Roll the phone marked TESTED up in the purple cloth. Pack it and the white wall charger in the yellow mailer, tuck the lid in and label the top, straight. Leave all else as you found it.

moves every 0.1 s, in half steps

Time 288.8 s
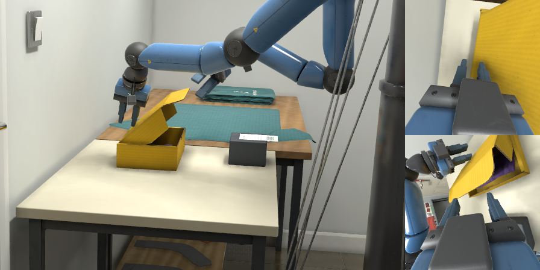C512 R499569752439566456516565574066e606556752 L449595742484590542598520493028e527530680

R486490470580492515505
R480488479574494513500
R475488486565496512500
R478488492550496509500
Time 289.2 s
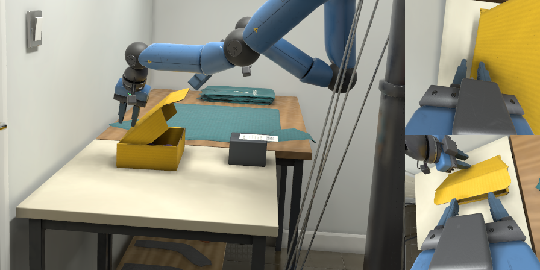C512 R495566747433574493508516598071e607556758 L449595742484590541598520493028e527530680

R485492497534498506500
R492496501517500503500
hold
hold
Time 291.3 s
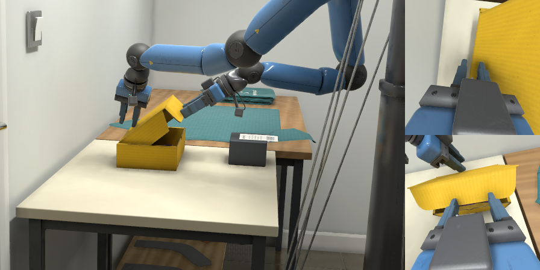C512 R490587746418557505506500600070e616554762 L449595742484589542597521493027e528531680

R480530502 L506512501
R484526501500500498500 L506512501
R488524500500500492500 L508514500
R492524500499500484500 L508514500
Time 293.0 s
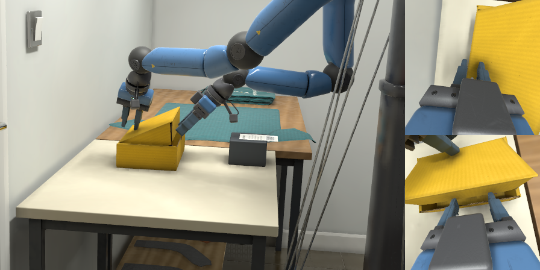C512 R488600746434575504506500600071e606556759 L451598742484589542597521493027e529532680

R500514500500500492500 L506518499
R502514500 L506518499
R504514499500500498500 L506518499
R506512501
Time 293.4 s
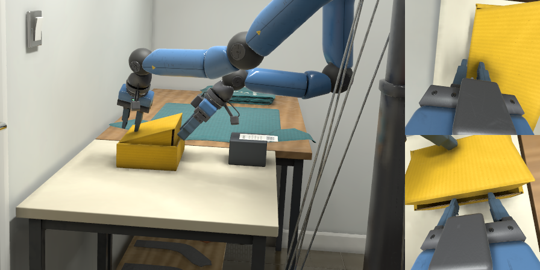C512 R490604746436577504506500600071e605556759 L451599742484589542598521493027e529532680

R510510500 L506516501
R524500498 L506516501
R536488497 L506518499
R544484498 L504518499
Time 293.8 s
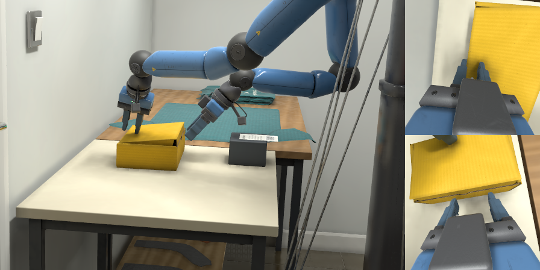C512 R496603746436577504506500600071e611555760 L452601742484589542598521493027e530532680

R544484498 L504518499
R526490499 L504518499
R508498500 L504520499
L504522499
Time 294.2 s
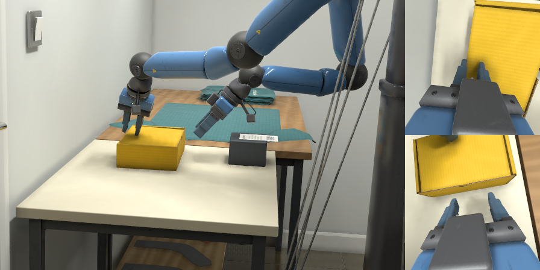C512 R502601745436577504506500600071e616554762 L452602742484589542597521493027e529532680

R496502501 L504522499
hold
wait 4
R494502501
hold
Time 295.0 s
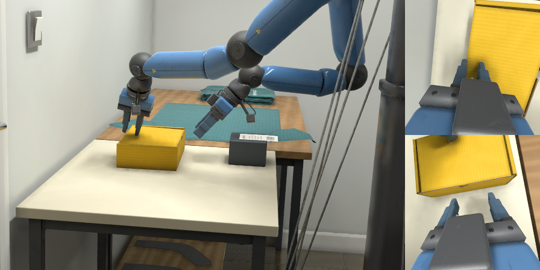C512 R501601745436577504506500600071e616554762 L452602742484589542598521493027e529532680

hold
hold
R500496500506492501500 L504506499
R502490500517480503494 L503490495
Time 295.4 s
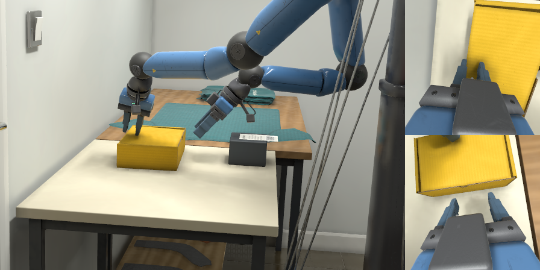C512 R501601745436576504504498600071e616554762 L452602742484590542598520493027e529532680

R507482497528466507500 L499474474502498498500
R517474493536454509488 L494462448504494497500
R528468489543446510500 L497462427504492497500
R536468487547444510488 L496468413503490495500
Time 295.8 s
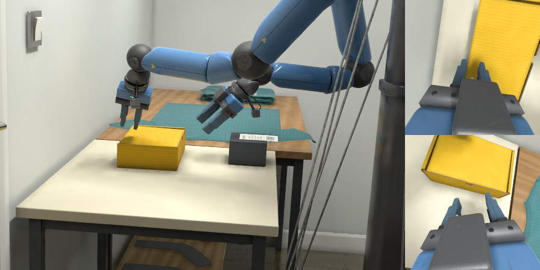C512 R506595744429571500468467589053e623552765 L451594730485589543598518498028e533537673

R544470488547444512500 L493474408505488493500
R549470489547442512494 L491478406505488493500
R557470487547442510500 L491482406505486493500
R564470484547442510494 L492486406504484491500
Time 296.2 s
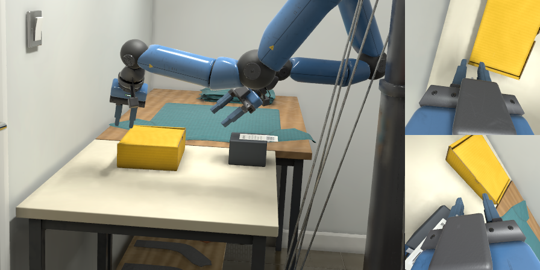C512 R517588741425566493440438550041e635546771 L449589709485588544599512509028e536542663

R574470484545442512500 L492490404504484491500
R580470483545444512496 L495496407506484491500
R579474485542450508500 L494504416506482489500
R573478486536456507500 L495510428506482489500
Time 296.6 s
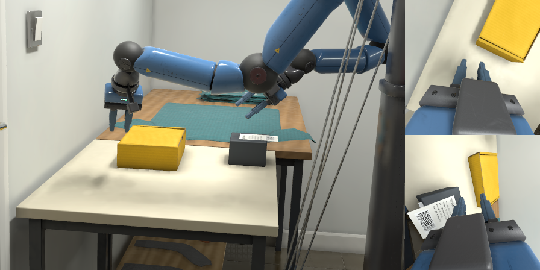C512 R535581737425564484435424500036e646535785 L448589689486587547597504522028e536543655

R555484490525468505500 L494514446504486491500
R533490494515480503500 L498514466503490495500
R516496497507490503500 L499510484
R506500499502496502497 L501504496500498498500
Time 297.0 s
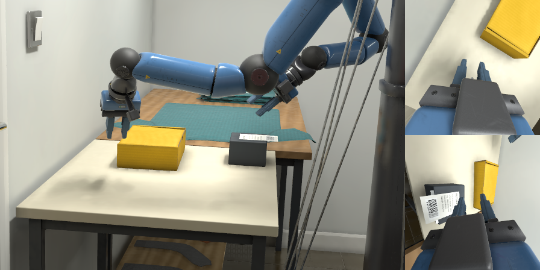C512 R541580736426564480438423483036e642529802 L448592682486587548596500528028e536544651

R502500500500500500500
L500498500
hold
hold
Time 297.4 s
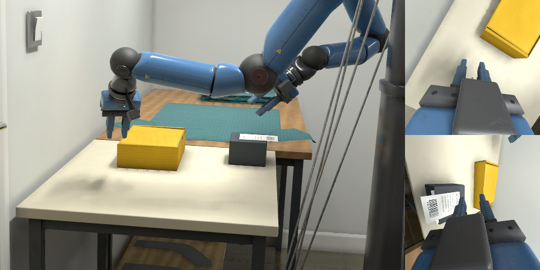C512 R541579736426564480438423484033e643529802 L448591682486587548596500529028e536543651

hold
hold
hold
R504498497
hold
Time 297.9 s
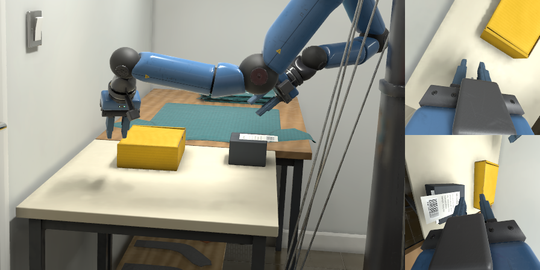C512 R542579736426564480438423484033e641529803 L448591682486587548596500529028e536543651

hold
hold
hold
B500500499
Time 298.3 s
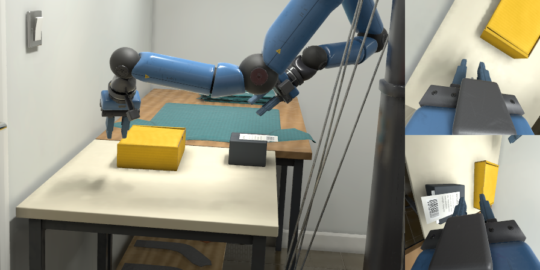C512 R542579736426564480438423484033e641529804 L448591682486587548596500529028e536543651

B498502491
B493506475
R502500500 B489510458
B486513446
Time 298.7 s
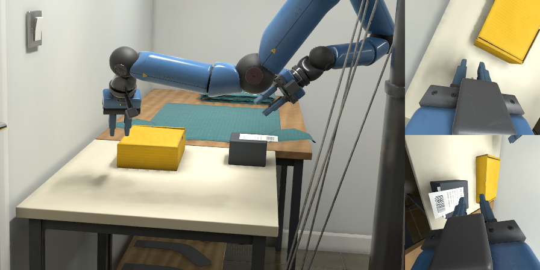C512 R548580739425564487437423490033e650529799 L449592694491587549598499519028e535543654

B484515438
B483516435
B484515438
B486513446
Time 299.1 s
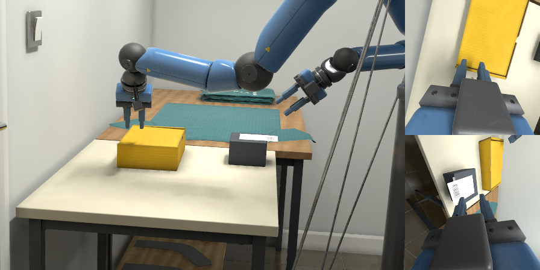C512 R563579742423564502436423502033e675529781 L458591717500587550600500500028e533543662

B490510459
B494506475
hold
hold
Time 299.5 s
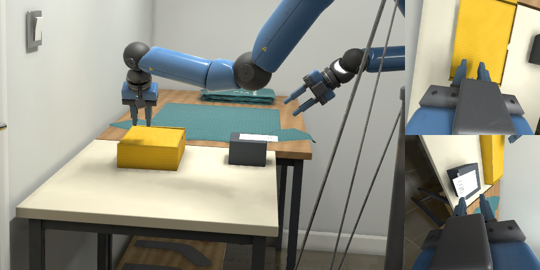C512 R568579742423564507436423506033e684529772 L461591724503587549600500494028e533543665

R498522502 B500500500
R498546502 L498500502
R498570500
R500588500 L500498498
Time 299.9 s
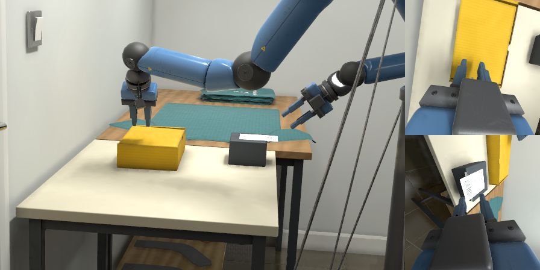C512 R567592743424564507436423506033e683531770 L461591725503587549600500494028e533543665

R500578500
R498556500 L498500500
R498528500
R500508500
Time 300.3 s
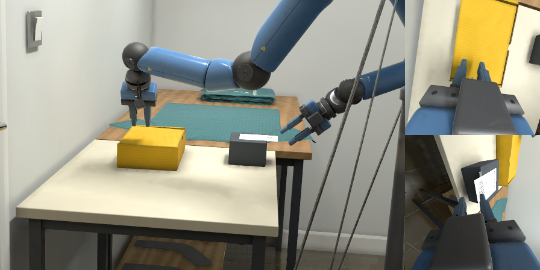C512 R567602743423564507436423506033e681534767 L461592725503587549600500494028e533543665

R502500500
hold
hold
hold
